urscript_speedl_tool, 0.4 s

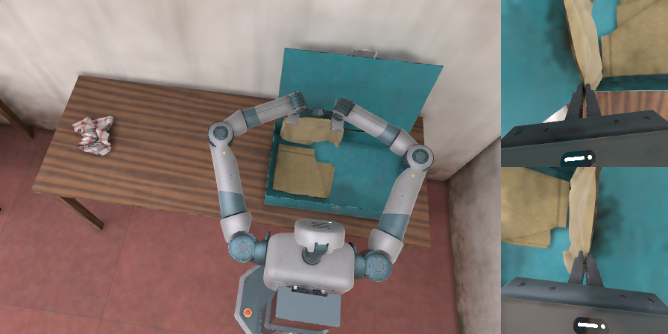R 399 1517 945, 6 94 34, 16 -34 93, 7. L 209 1518 975, 5 94 33, -15 34 -93, 8. Base. Camera 2601, 1 91 42, 100 -1 0

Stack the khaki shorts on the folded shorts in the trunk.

speedl(in_tool([-0.003, -0.054, 0.039, -0.11, 0.01, 0.00]), a=5) # right
rq_move(247) # right
speedl(in_tool([0.001, 0.054, 0.039, 0.13, 0.00, 0.00]), a=5) # left
rq_move(246) # left
set_base([0.000, 0.000, 0.000])
